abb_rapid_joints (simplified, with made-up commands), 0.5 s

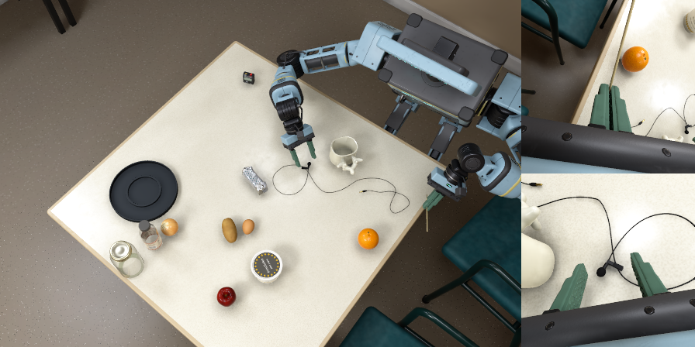R joints 74 59 -28 112 -90 77 -28, 529 -265 49, 25 56 -79, 91 -41 0, 58. L joints 122 51 -62 126 -108 91 -98, 534 190 189, 56 -18 -81, 11 -95 28, 1. Torso joints 246. Base. Camera 1403 190 1680, -39 -30 -87, -57 82 -3
T_ROB_R: MoveAbsJ [74.3,58.8,-28.1,112.2,-90.2,77.5,-28.4], v10, fine, tool0;
T_ROB_R: g_MoveTo 58.0;
T_ROB_L: MoveAbsJ [122.1,51.2,-61.8,125.8,-107.7,90.8,-98.3], v10, fine, tool0;
T_ROB_L: g_MoveTo 1.4;
Set_torso [245.5];
Set_base [0.0,0.0,0.0];

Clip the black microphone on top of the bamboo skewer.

T_ROB_R: MoveAbsJ [73.4,58.7,-28.3,112.1,-90.8,76.7,-28.9], v20, fine, tool0;
T_ROB_L: g_MoveTo 0.0;
Set_base [-0.1,-0.1,0.0];
